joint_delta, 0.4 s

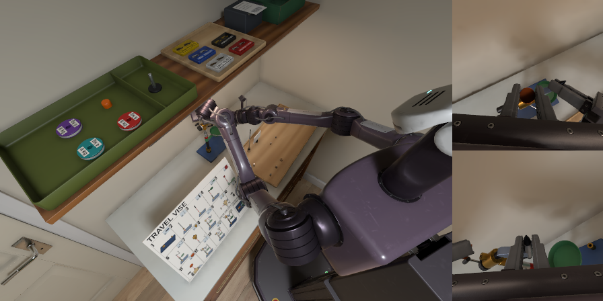R joints 67 5 -81 52 -11 -5 -63, 735 163 217, 64 68 -35, 29 -64 -71, 12. L joints 40 -5 1 86 39 -87 136, 707 232 287, 62 -6 -78, -10 -100 0, 22. Torso joints 834. Base. Camera 15 390 988, 55 -20 -81, -41 -91 -5

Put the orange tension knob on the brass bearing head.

R500501500501501500500488 L492496506495500504496478 B500500500
